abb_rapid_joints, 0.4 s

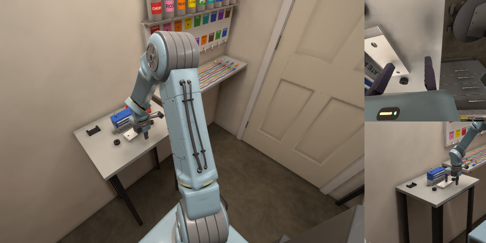R joints 30 32 21 117 -30 40 -102, 491 -108 41, 0 0 -100, -100 -10 0, 68. Torso joints 463. Base. Camera -2 128 635, 52 -50 -69, -70 -72 0
MoveAbsJ [30.5,31.9,21.2,117.1,-29.6,39.8,-101.8], vmax, fine, tool0;
g_MoveTo 68.3;
Set_torso [463.3];
Set_base [0.0,0.0,0.0];

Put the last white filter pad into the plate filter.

MoveAbsJ [28.1,35.1,21.4,108.6,-30.8,46.4,-103.4], vmax, fine, tool0;
Set_base [0.1,0.0,0.0];
